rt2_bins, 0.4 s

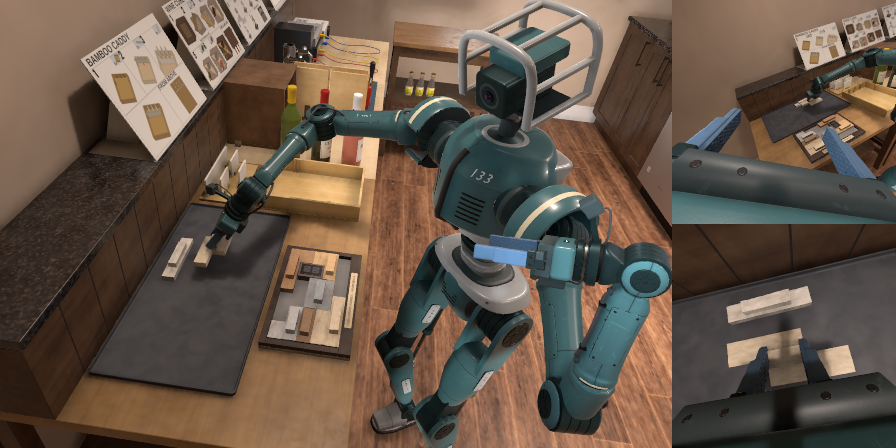R 615 -348 84, 47 -26 -84, -48 -88 0, 40. L 288 292 496, 63 -74 -24, -75 -50 -43, 110. Base. Camera 778 726 982, -35 -71 -61, -92 39 8

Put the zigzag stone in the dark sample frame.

0 92 182 147 128 128 127 197 128 128 128 128 128 128 0 128 128 128
